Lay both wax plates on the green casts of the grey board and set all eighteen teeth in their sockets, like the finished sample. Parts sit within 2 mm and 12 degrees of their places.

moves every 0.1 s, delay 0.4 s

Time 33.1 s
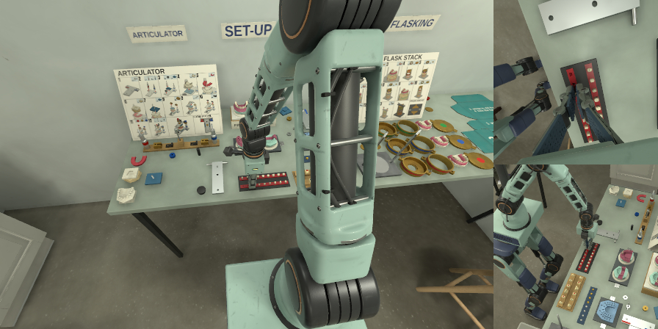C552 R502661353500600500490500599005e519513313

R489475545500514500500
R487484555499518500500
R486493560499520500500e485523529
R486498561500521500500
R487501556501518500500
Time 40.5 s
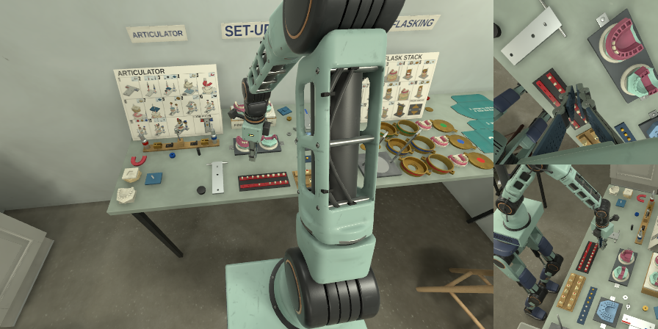C552 R504645374500600500525500597007e520513313

R488504527501513500500
R493505516501509500500
R497503507
R499501502501501501500
hold
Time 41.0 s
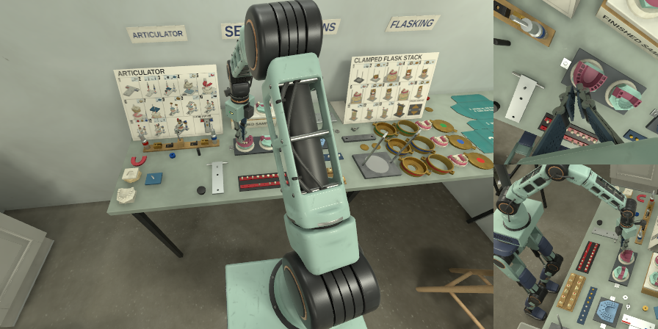C552 R492646401501600499566500575007e509528328

hold
hold
R500504500
R500507501
R500508501
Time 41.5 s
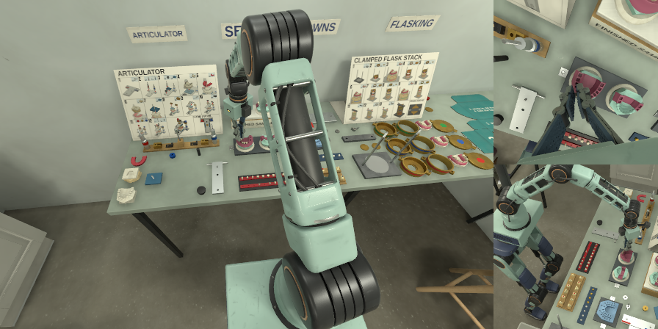C552 R491647404500600500571500571007e508531330

R500507501
R501505500
R500504500
hold
R500501500
hold
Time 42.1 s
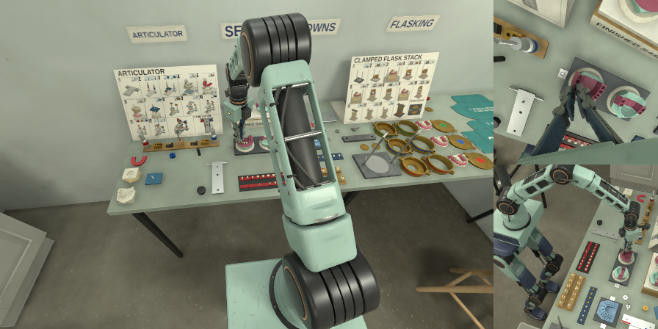C552 R491651404500600500570500571007e507533332

hold
R500500500500500500504
hold
hold
hold
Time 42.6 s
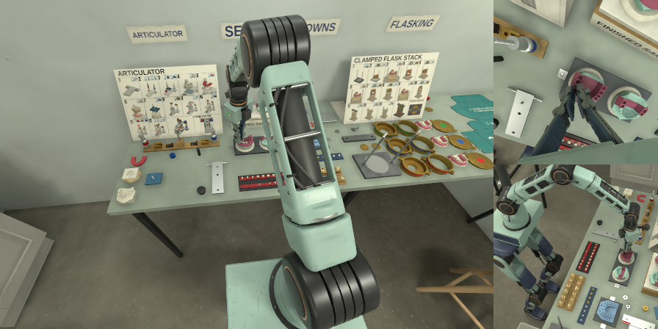C552 R491652404500600500570500571007e507533332

hold
hold
R500492500
R500485496500499500505
R501485481500493500500
R501491464500487500500
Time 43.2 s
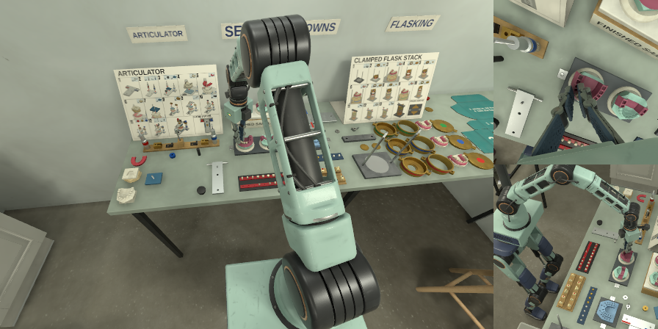C552 R491651404500600500570500571011e507533332

R501495451500479499500
R501499444500472499500
R501505442500468500500
R501510445499466500500
R501517453499469499500
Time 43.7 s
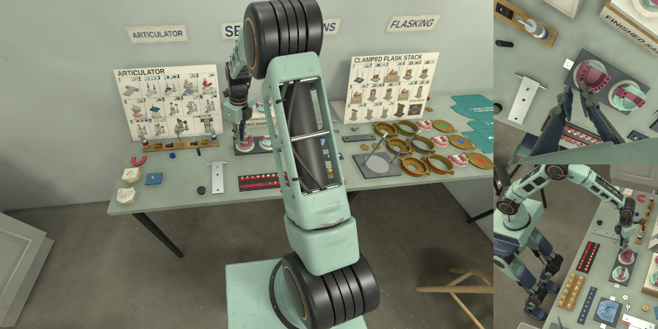C552 R491646396500600500563500578016e509525326

R501522464499474499500
R501521480499483500500
R500517492499489500500
R500509498
hold
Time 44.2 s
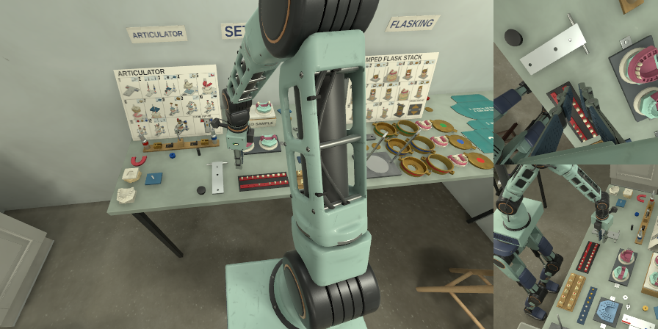C552 R491650366500600501509499600016e514513313

R500500500
hold
R500501500
R501505500
R501509500
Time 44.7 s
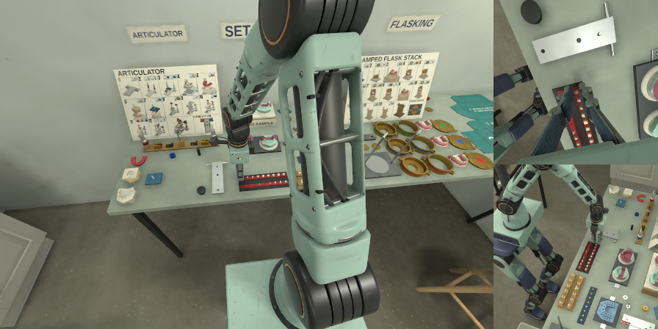C552 R491657360500600500490500600016e514515315

R500508501
R500505501
R500503500
hold
hold
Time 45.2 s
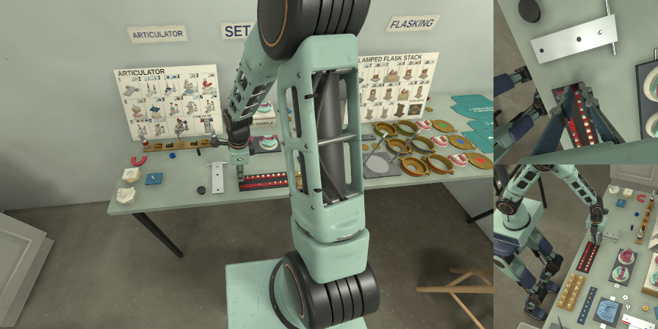C552 R491659360500600500491500600016e514516316

hold
R500500500500499500493
hold
hold
hold
R500495500500502500497
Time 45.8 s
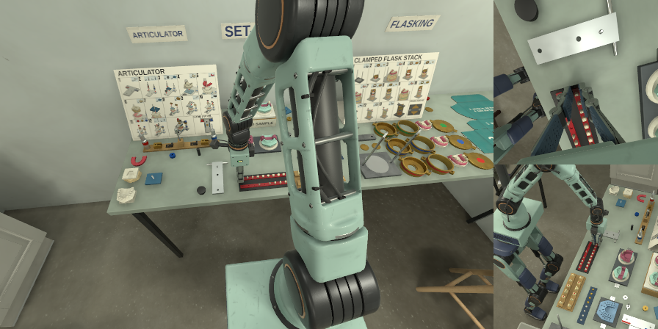C552 R491660361500600500491500600016e513517317

R500487500500503500500
R500478507500508500500
R499470518500515500500
R498471533499524500500
R498479547499532501500
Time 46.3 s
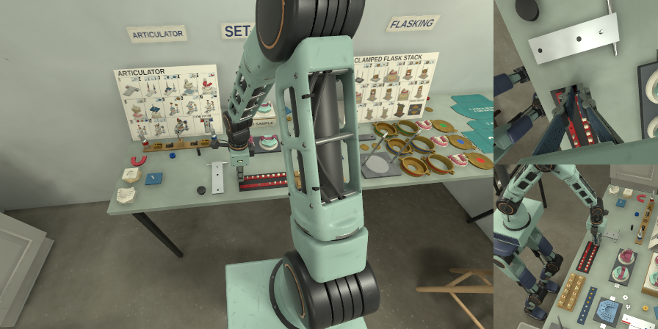C552 R491660361500600500491500600008e513516317

R498488556500538501500
R498495559500542500500
R497499555500540500500
R498502550501535500500
R499504538501526500500
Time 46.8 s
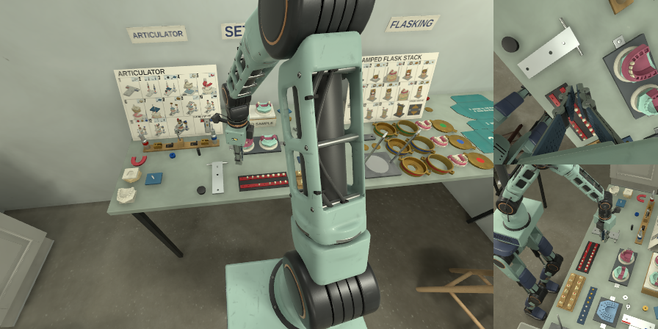C552 R491647371500600500520500598008e513515315

R499506525501519500500e490519512
R499505513501511500500
R499502505
hold
R500500500501500500500
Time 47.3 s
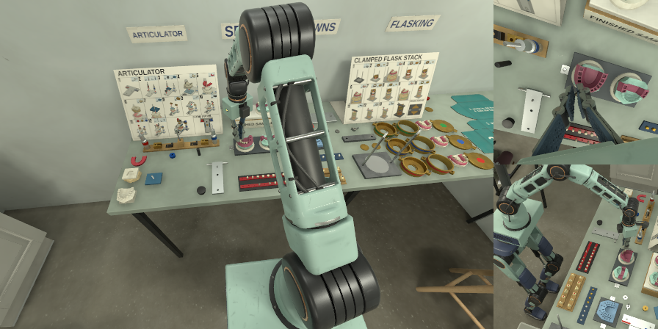C552 R490646401500600499579500561008e507530329

hold
hold
R501504500500501500500
R501508501
R500509501500501500500
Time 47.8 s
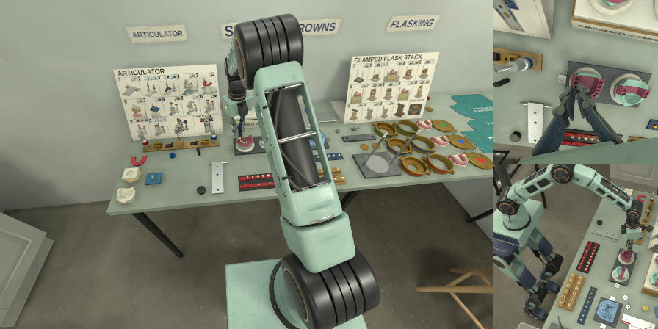C552 R490647406500600500587500549008e505533331

R499507501
R500505500
R500503500
R500502500
hold
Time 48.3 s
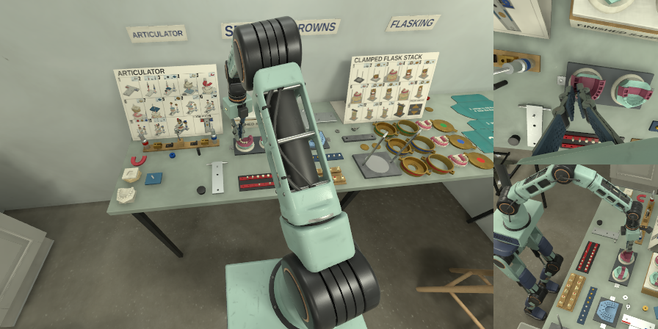C552 R490650406500600500588500548008e505534332

hold
hold
R500500500500500500508
hold
hold
hold
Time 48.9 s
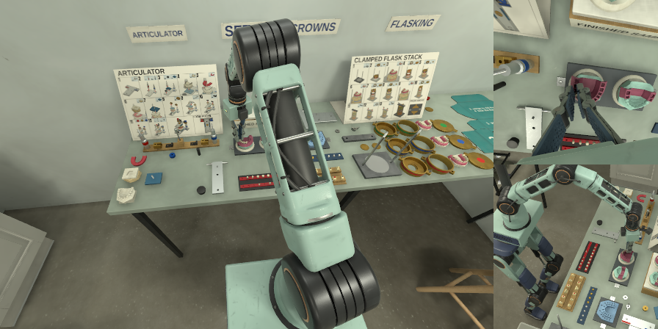C552 R490651406500600500588500548008e504535332

R500496500
R500488499500499500500
R502485488500494500500
R505488470500487500500
R507493455500477500500
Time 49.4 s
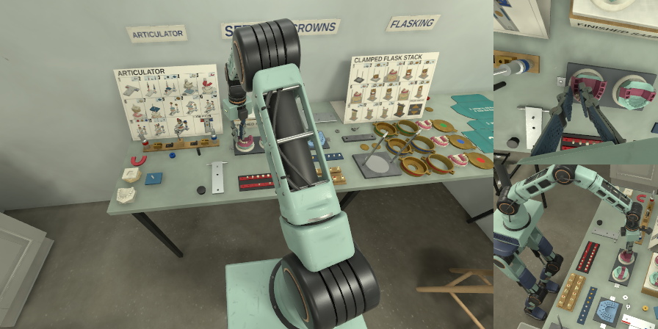C552 R490651406500600500588500548016e504535332

R509497446500468500500
R509502442500460500500
R510507442499455499500
R509513447499456499500
R507520456499462499500
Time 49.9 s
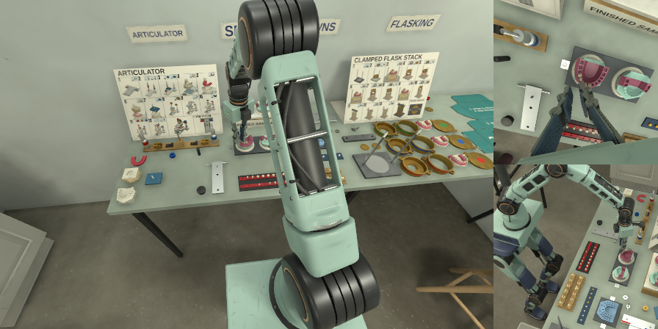C552 R492646394500600500576500565016e508524324

R504522470499472500500
R502520485499481500500
R501513496499489500500
R501506499
R500501500
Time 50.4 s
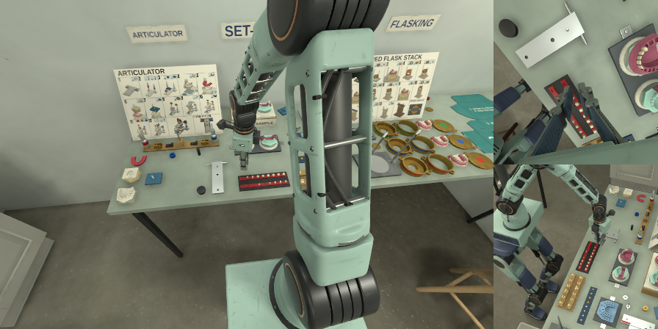C552 R496649367500600501516499599016e516513312

hold
hold
R500505500
R500510500
R500509500
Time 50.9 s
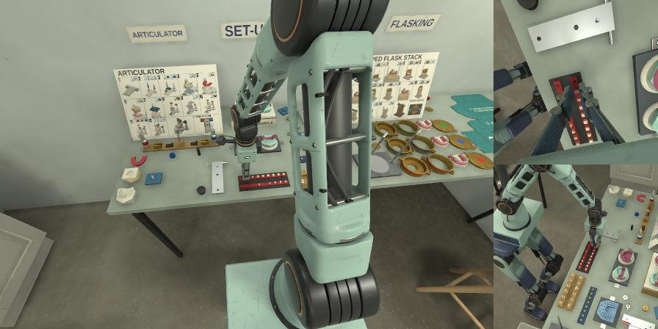C552 R497657361500600500490500599016e517514315

R500505500
R500502500
hold
hold
hold
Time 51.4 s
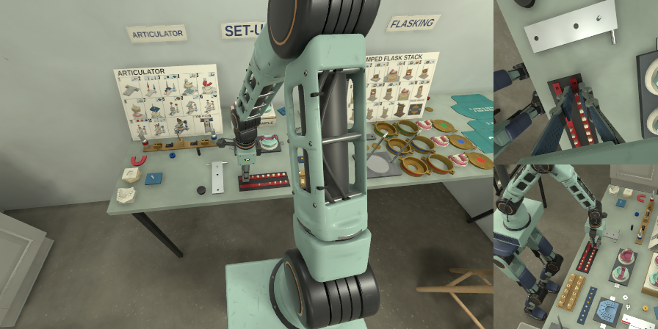C552 R496660361500600500490500599016e517516317

R500500500500500500493
hold
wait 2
R500496500500501500500
R500489500500502500500
R499481504500507500500
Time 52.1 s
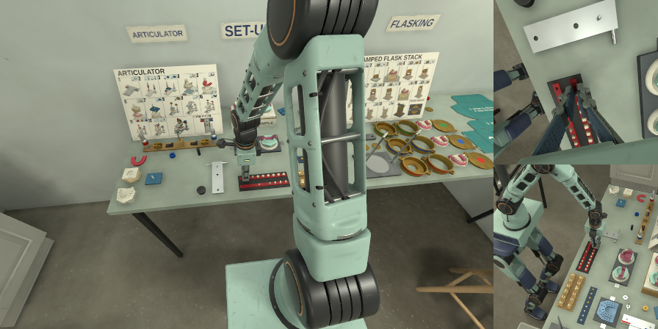C552 R496660361500600500490500600009e516516317

R498474512500513500500
R496473524500520500500
R494477537500528500500
R492485545499535500500
R492492549499540500500
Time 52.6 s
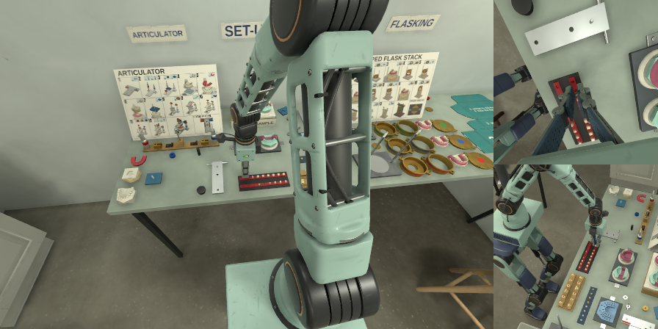C552 R496654362500600500498500600009e517514314

R492497550500542500500
R492499550501541500500
R492501547501537500500
R493502539501530500500e484526519
R496504529501524500500e487521514
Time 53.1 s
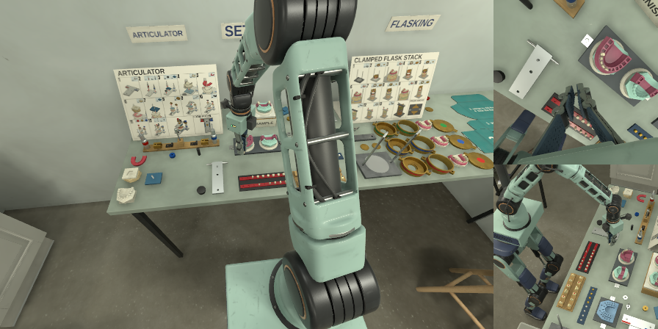C552 R493645385500600499557501582009e512518318

R497505519501517500500
R499505510501510500500
R500502504
hold
hold
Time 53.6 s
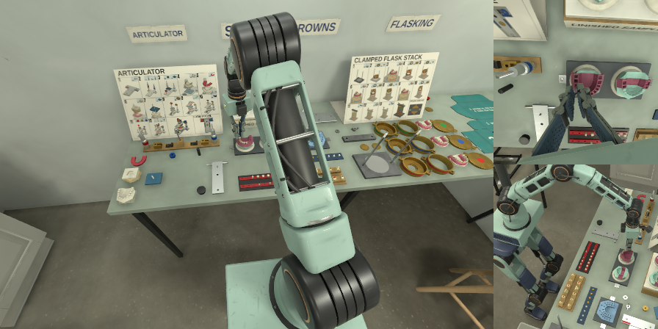C552 R490646406501600499593500536009e504533330

R500504500
R500507501
R500508501
R500506500
R500505499
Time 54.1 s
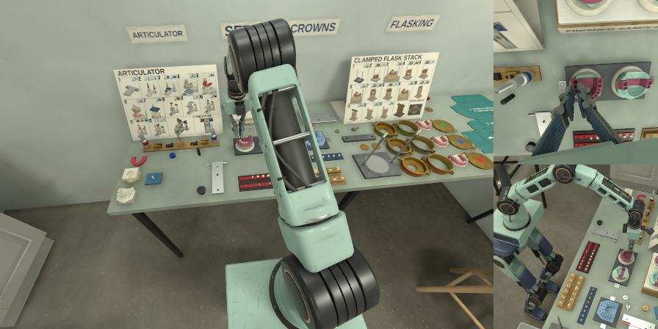C552 R490647408501600500595500530009e503535332

R500504500
hold
hold
hold
R500500500500500500507
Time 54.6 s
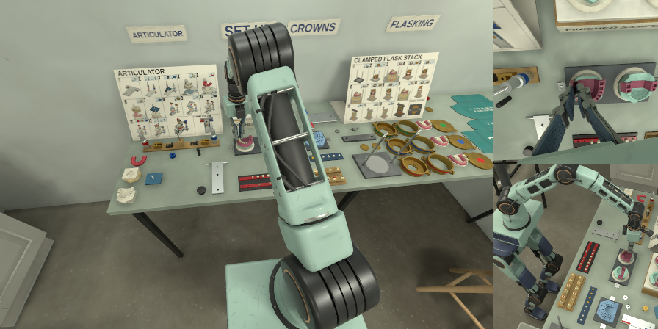C552 R490651408501600500595500530009e503537333

hold
hold
hold
R500496500
R500489499
R504485491500496500500
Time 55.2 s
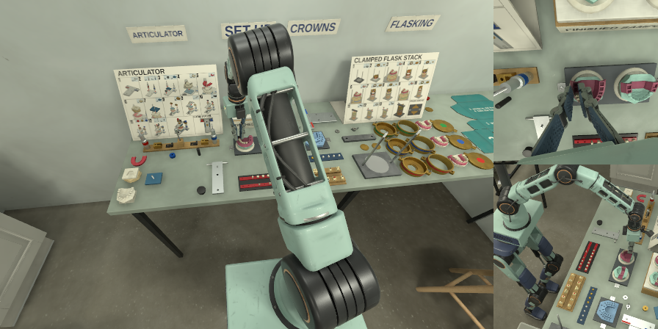C552 R490651408501600500595500530013e503537333

R509488477500488500500
R514493464500480500500
R517496456500473500500
R520499453500466500500
R520502452500459500500
